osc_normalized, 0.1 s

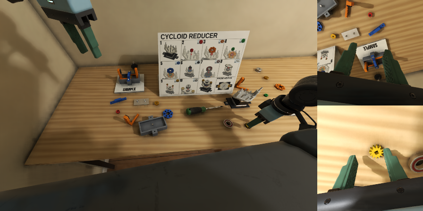R 330 -469 36, 1 0 -100, -24 97 0, 46. L 530 137 306, -1 1 -100, 59 81 0, 46. Base. Camera 196 -12 466, 56 -9 -82, -16 -99 0

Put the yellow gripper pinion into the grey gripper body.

[-0.004, 0.019, -0.012, 0.001, 0.000, 0.013, 0.16, 0.000, 0.000, 0.000, 0.000, 0.000, 0.000, 0.17, 0.000, 0.000, 0.000]
